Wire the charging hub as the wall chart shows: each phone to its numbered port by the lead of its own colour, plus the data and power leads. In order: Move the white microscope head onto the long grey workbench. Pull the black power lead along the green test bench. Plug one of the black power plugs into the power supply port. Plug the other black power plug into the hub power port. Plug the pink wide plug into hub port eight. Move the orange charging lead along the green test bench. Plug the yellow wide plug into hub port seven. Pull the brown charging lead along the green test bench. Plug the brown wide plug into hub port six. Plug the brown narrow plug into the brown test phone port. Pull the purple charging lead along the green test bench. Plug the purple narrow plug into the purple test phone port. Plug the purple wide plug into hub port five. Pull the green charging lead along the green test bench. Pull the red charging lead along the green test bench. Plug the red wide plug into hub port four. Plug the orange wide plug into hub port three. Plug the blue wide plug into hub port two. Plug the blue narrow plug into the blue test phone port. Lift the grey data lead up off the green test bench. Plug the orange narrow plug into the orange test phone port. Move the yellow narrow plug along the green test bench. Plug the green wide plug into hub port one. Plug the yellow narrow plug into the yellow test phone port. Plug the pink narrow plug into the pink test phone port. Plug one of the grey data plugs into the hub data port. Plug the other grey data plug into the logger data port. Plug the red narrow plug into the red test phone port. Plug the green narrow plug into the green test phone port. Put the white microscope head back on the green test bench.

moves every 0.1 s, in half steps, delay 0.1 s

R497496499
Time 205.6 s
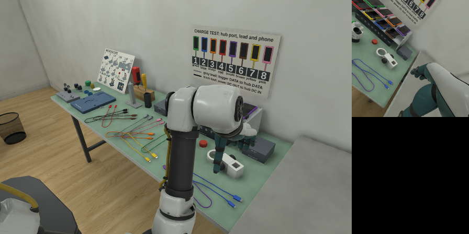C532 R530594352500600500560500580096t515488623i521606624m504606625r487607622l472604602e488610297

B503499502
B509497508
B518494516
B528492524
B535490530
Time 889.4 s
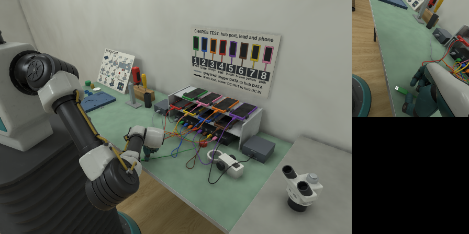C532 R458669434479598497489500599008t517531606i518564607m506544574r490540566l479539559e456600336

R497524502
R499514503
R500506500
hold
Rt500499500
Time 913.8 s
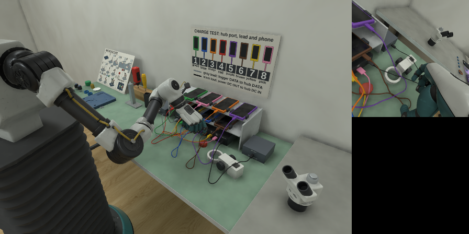C532 R516637437504600506580500440039t515510615i515584617m506544574r490540566l479539560e454609381

B483469490
B482467489
B481466489
B480464489
B479463488
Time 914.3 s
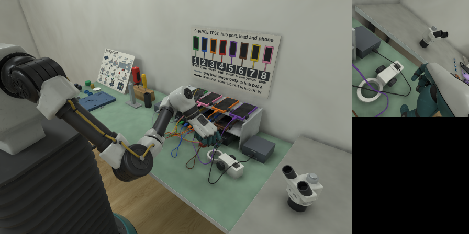C532 R528637415505600506578500437039t515510615i515584617m506544574r490540566l479539560e464609361

B478461488
B478461488
B478461488
B478460487
B479461487
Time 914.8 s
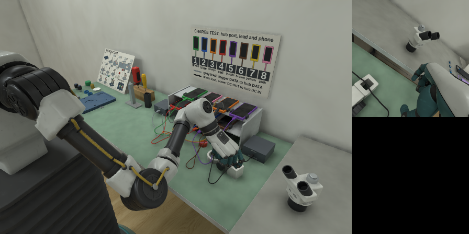C532 R542637387505600506575500434039t515510615i515584617m506544574r490540566l479539560e476609337

B478461488
B479463488
B479463488
B480464489
B481467490
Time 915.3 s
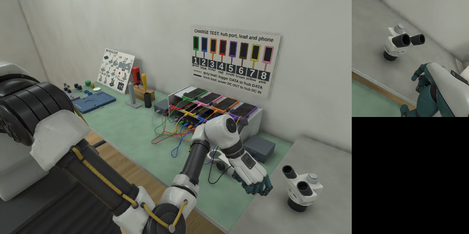C532 R555637359505600506572500430039t515510615i515584617m506544574r490540566l479539560e486609312

B483469490
B484471491
B485473492
B486476492
B488478493
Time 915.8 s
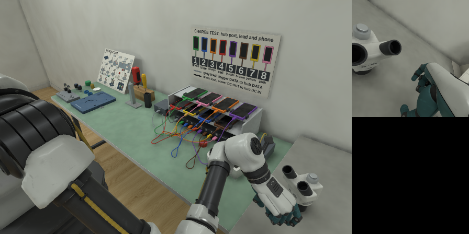C532 R564637336505600506569500428039t515510615i515584617m506544574r490540566l479539560e493609292

B490481494
B492485495
B494488496
B495492498
B497495499
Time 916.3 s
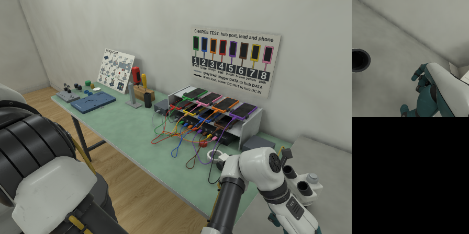C532 R569637323505600506568500426039t515510615i515584617m506544574r490540566l479539560e497609280

hold
hold
hold
hold
hold
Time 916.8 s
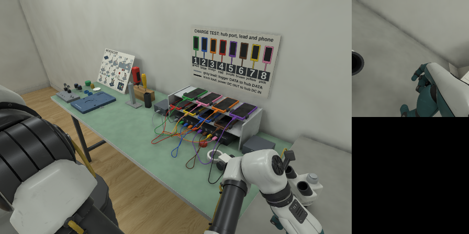C532 R569637322506600505568500426039t515510615i515584617m506544574r490540566l479539560e498609278

R509500503503490498500
R519504507504480495500
R527506508507472493500
R530506509509468492500
R533504509512466492500
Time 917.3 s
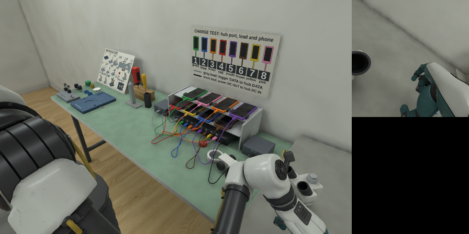C532 R573639323507599509576500435039t515510615i515584617m506544574r490540566l479539560e499607274

R533504509512466492500
R533504509513468491500
R532502508516468492500
R532500508517468493500
R530500509517468493500
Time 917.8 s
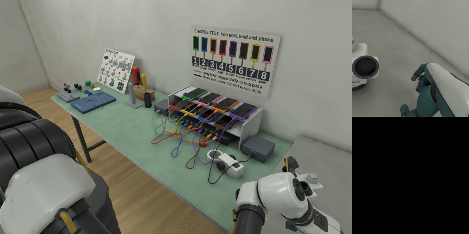C532 R583641326509597523592500462039t515510615i515584617m506544574r490540566l479539560e503594261

R530500509520470494500
R529498507521472496500
R528494506524472496500
R527494504525472498500
R526492502525474498500
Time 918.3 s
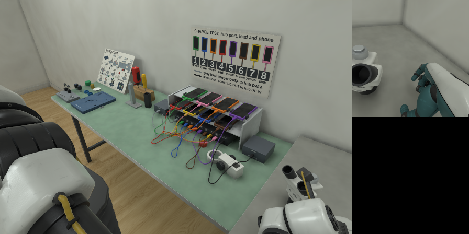C532 R591641328504591542599500489039t515510615i515584617m506544574r490540566l479539560e507580254

R524490503525478498500
R518488502523482499500
R513490501520486501500
R510490501517488501500
R506492501516490502500
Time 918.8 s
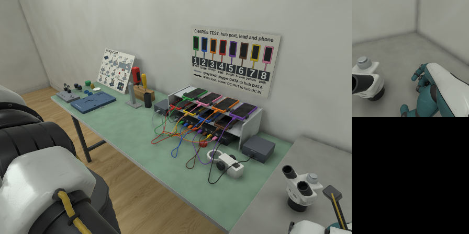C532 R597639329494579561600500509039t515510615i515584617m506544574r490540566l479539560e509578256

R504492502514492503500
R504490502516492502500
R502488503518492502500
R502486503519492504500
R502484503523492506500
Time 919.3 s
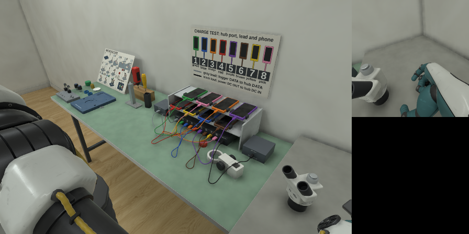C532 R599637330488569572599500517039t515510615i515584617m506544574r490540566l479539560e512577259

R502482503531492506500
R501480504535494506500
R496480508536496507500
R491480511534498508500
R486484514533500507500
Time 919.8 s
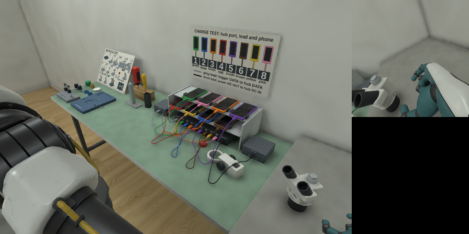C532 R600633331480545587597500522039t515510615i515584617m506544574r490540566l479539560e513582266

R483494521528504506500
R483504526519504504500
R489504519511502502500
hold
hold
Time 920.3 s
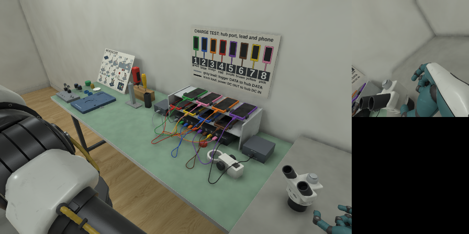C532 R597631337480524595598500521039t515510615i515584617m506544574r490540566l479539560e513587270

hold
hold
R496494501
R493494500
hold
hold
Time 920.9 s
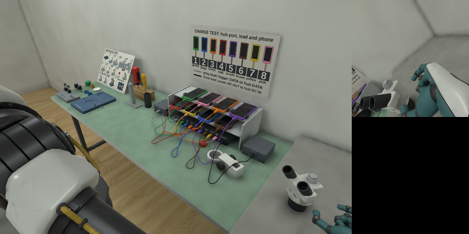C532 R597631337480524595598500521039t515510615i515584617m506544574r490540566l479539560e512587269

hold
Rt500499501i500501501
Rt500495504i501506505m500501511r500499505l500500501
Rt501488508i503514508m499512533r499501524l501498514
Rt500483507i505516506m498541546r497526549l499510538
Rt499486503i505512502m499554536r497556548l495542545
Rt501491500m499542515r499556527l491561527
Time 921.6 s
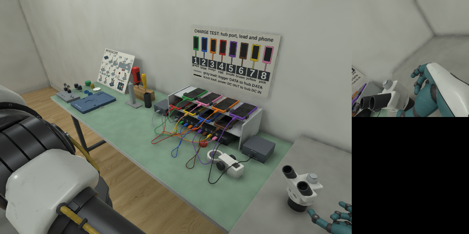C532 R597631337480524595598500521067t516497624i518600625m505557610r489543596l480537579e512587269

Rt500496499i501502499m500522501r500536505l493551503
Rm500512500r500516498l499522495
Rm500507500r500510498l501509495
Rr500506499
R493498512503500501500t500503501i500501500m500499500r500498500l500501499
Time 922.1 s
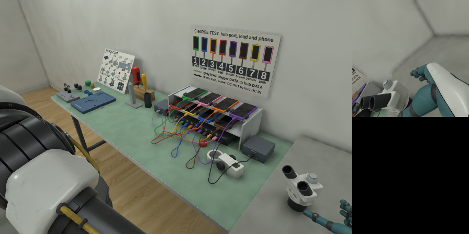C532 R597631337480524595598500521096t515488623i521602626m504605626r487604622l473600605e512587269

R489506531506500501500t500514503i500495501m500495500
R487512545508500502500t500503501i500501500m500499500
R487514549510500501500t500515503i500492501m500494500l499503499
R488514547511500502500t500498499i500500499m500497500r500498500l499502499
R489514541509500503500t500504500i500499500m500499500
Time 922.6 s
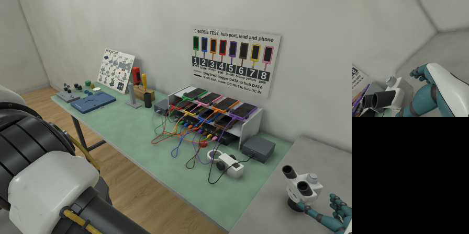C532 R595634345480518596598500521088t515497626i521598626m504602625r488602622l473598605e512592274

R490512535508500502500t500510501i500498501m500499500r500495500l500498501
R489510531t500496499i500502500m500499500r500499500l499500500
R491506526503500501500t500496499i500502499m500499500r500496500l500497502
R491500523503500501500t500505500i500498500m500498500r500499500l500499501
R492498517t500521501i500490501m500495500r500499500
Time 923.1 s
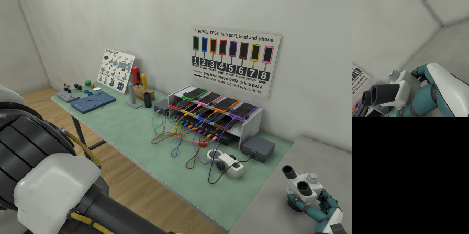C532 R593638354479511597598500521085t515498625i521598626m504599625r488598622l472598605e511597283

Rt500497499i500499499m500498500
Rt500497500i500501500r500497500l500498501
Rt500504500i500499500m500499500
Rt501523499i500488501m500493500r500495500l500497501
Rt502531496i500483501m500490500
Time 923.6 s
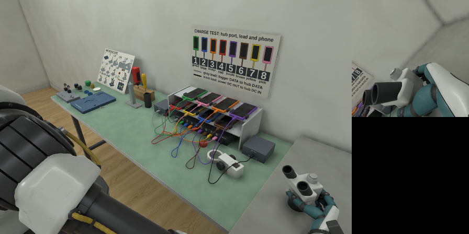C532 R593638356479510597598500521075t515505626i521594626m504596625r488595622l472595607e511598284

hold
Rt502528494i500483499m500492499r500497500l500498501
Rt502528494i500482499m500491499r500497500l500497501
Rt502529494i500482499m500490499r500496500l500496501
Rt502530494m500491499
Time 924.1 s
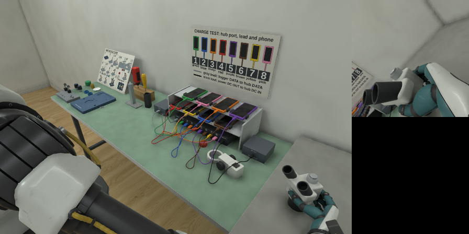C532 R593638357479510597598500521064t515511625i521590626m504591625r488590622l472590609e511598284

Rr500496500
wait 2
R489476502
R479458509
R457448522502496499500
R437454535502492499500t508530495
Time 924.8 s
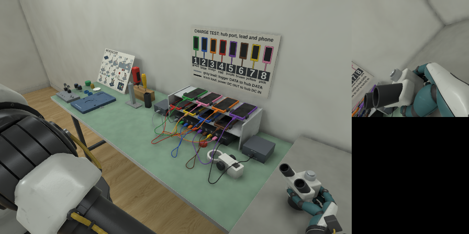C532 R591634358479511597598500521064t511511625i521589626m504591625r487590622l472589609e510597279

R422464542500490500500
R420472546500490500500
R421482548502490499500
R423488547503488501500
R423492547500488500500t508531495i499483500
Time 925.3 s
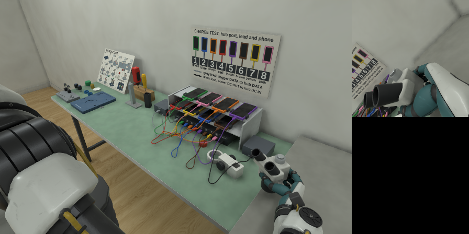C532 R570629370471510595596500529064t512511625i521589626m504591625r487590622l472589609e505596268

R424492548500488500500
R422494549500488500500
R423494551500486500500
R426494552500486500500
R427494556500488500500
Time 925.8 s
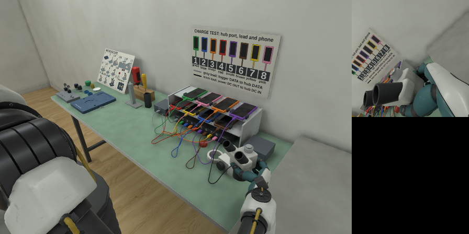C532 R550629382460511591592500540064t513511625i520590626m504591625r487589622l472589609e499603268

R428496558500488500500
R430496557500486500500t508530494i500483499
R431496558500486500500
R431498558502486499500
R432500560502486499500
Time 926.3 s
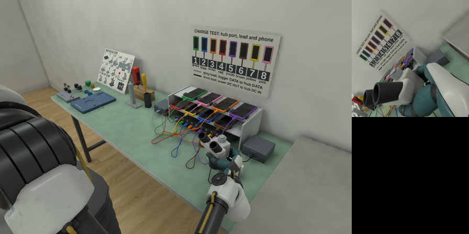C532 R531630398449511585586500551064t515511625i519590626m504591625r487589622l472589609e486618279

R434500563500486500500
R437500564500486500500
R437500564500486500500
R441498566500486500500
R443500567500488500500
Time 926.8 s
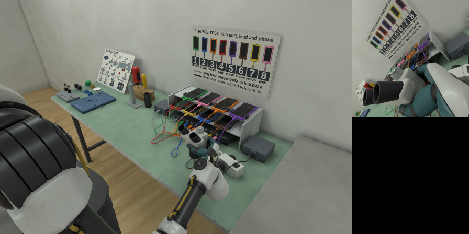C532 R514632415438510578578500563064t515511625i519590625m503591625r487589622l472589609e474627297

R446500570500488500500
R445502573500486500500
R448500573500486500500
R449502572499488498500
R453504574499488498500t505530495i501482500
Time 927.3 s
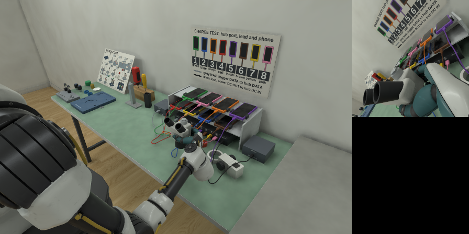C532 R499634434429510569570500572064t515511625i519590625m503591625r487589622l472589609e466628319

R456510575500488500500
R462516569500490500500
R468522560500492500500
R480526542
R491524526500498500500
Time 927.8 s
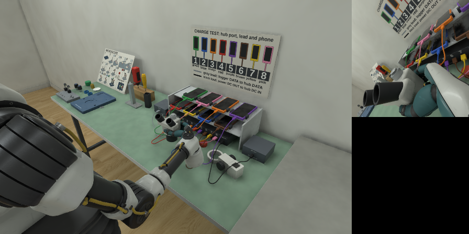C532 R489640453422510562562500578064t514511625i520590626m504591625r487589622l472589609e465621338

R497512509
hold
hold
hold
hold
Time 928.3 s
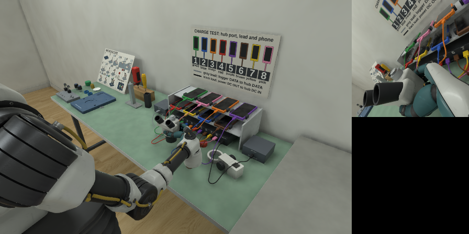C532 R488643455422510562562500579064t514511625i520590626m504591625r487589622l472589609e467619342

hold
hold
R499494498
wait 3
R496508498
R495522496
R494530494
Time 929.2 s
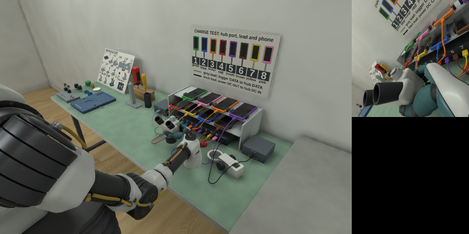C532 R488646455422510562562500578064t514511625i520590626m504591625r487589622l472589609e467618342

R495524496t508531495r500496500
R496522498
R497516499
R497514499t503535492i501477498m501485499r501495500l500498500
R499508498l500494500
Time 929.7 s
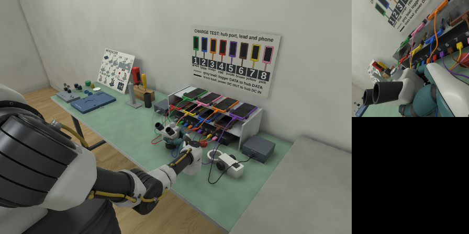C532 R488654454422510562562500578064t515511625i520590626m504590625r487589622l472588609e471616344

R499502498
hold
hold
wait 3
R496494501
R494496502
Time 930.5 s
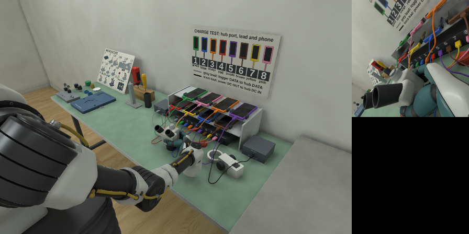C532 R488655454422510562562500578064t512510625i521588626m504589625r487589622l472583609e472615345

R494498502
R496500501
R497502499
R496504498
R496492498
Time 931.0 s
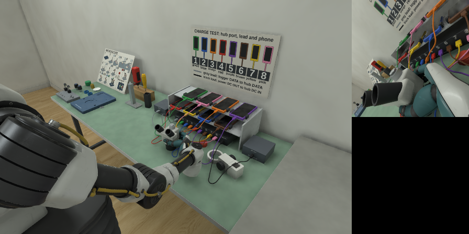C532 R488656455422510562562500578064t514510625i521589625m504589625r487588622l472583609e473614346

hold
hold
hold
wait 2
R497496499t504534493i500479498
Rt503520498i500487500m500491500r500498500l500503501
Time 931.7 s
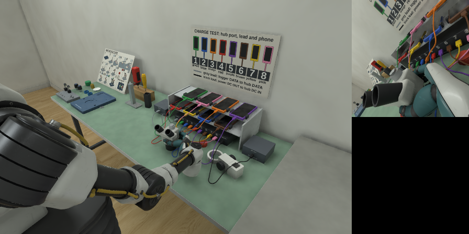C532 R488656455422510562562500578064t513510625i521588625m504589625r487588622l472583609e473614345

Rt502502500i500497500m500498500r500501500l501505501
Rt501495500i500501500m500501500r500502500l501505500
Rt502495500l501503499
Rt502496500m500499500l500503499
Rt502488499i500508500m500507500r500508500l500507497
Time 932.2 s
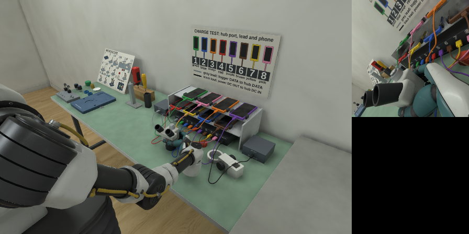C532 R488655455422510562562500578071t514505625i521590625m504591625r487590622l473588610e473614346

Rt502488499i500509500m500509500
Rt501490499l499507497
Ri500501500m500502500l499506498
Ri500498500m500499500l498506498
Rl499504498
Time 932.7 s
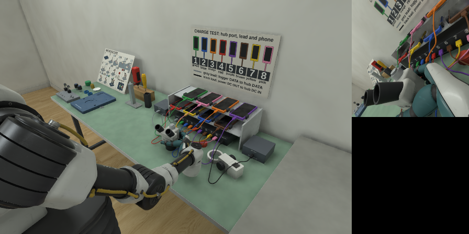C532 R487655455422510562562500578093t515491623i521599625m504599625r487597622l473595607e473614346

Rt500502501
Rt500503501
Rt500504501
R502496496t500499500i500504500m500503500r500504500l499506497
R511496491
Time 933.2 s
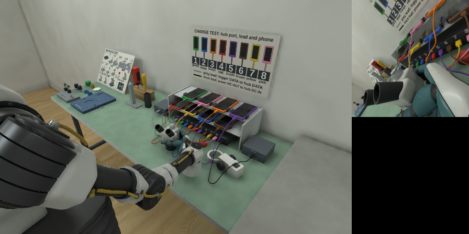C532 R488655454422510562562500578089t515493624i521597625m504598625r487598622l473595607e473614346

R519494482499500498500m500503500
R525490476498500497500t500501500r500501500
R530486473497500495500
R533480471497500495500
R537472468496500493500
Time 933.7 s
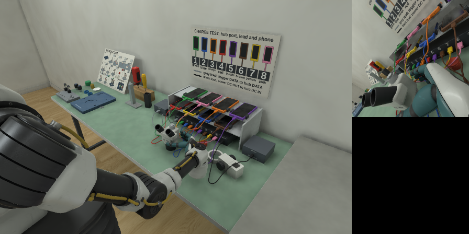C532 R495654449422513562562500578094t515492624i521601625m504601625r487601622l473597606e474617341

R538462467492498491500
R538450460491498489500
R529442454492500488500
R518436447492500488500
R507432442493500490500
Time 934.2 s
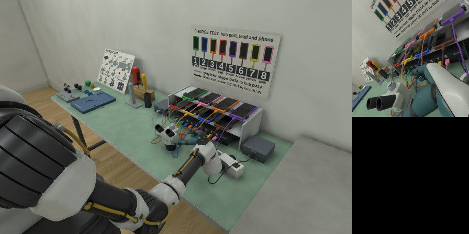C532 R505643438424524560562500579094t515492624i521601625m504601625r487602622l473597606e474621330

R499430438493500490500
R497428437492500491500
R496432443492498491500
R496442450494498492500
R497458463497498495500
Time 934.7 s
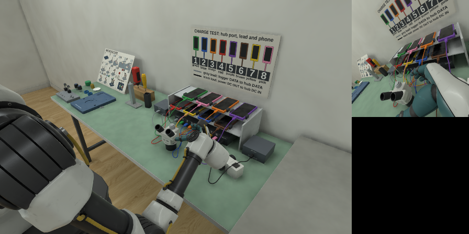C532 R505625422427536558562501578094t515492624i521601625m504601625r487602622l473597606e474626316

R498478482
hold
R497496502
hold
hold
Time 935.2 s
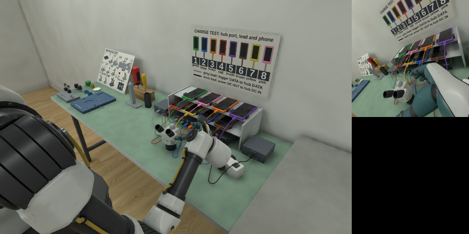C532 R505622418427538557562501579094t515492624i521601625m504601625r487602622l473597606e475626311

hold
hold
hold
hold
hold
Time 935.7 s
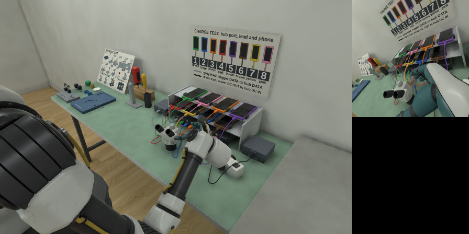C532 R505622418427537557562500579094t515492624i521601625m504601625r487602622l473597606e476626311

hold
hold
hold
hold
hold
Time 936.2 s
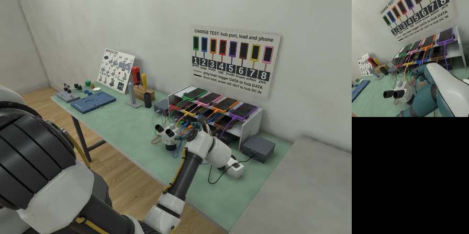C532 R505622418427537557562500579094t515492624i521601625m504601625r487602622l473597606e476626311

done
